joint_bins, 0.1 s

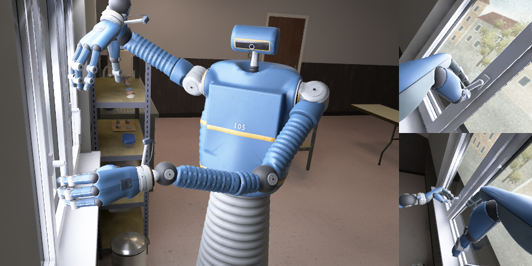R joints 156 64 56 109 -81 -79 41, 591 -417 1633, 0 0 -100, 100 0 0, 154, tips 26 -17 196, 37 167 199, 7 168 200, -22 168 194. L joints 47 -9 137 64 4 19 -84, 877 -320 1364, 27 -94 -20, -96 -24 -17, 10, tips 26 -55 198, 37 -91 199, 7 -92 199, -22 -89 194. Torso joints 583. Camera 1560 431 1881, -86 -39 -33, -43 90 7

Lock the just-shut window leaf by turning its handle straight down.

128 128 128 128 128 128 128 255 128 128 128 128 128 128 128 128 128 128 128 128 128 128 126 129 128 130 137 0 128 128 128 128 128 128 128 128 128 128 128 128 128
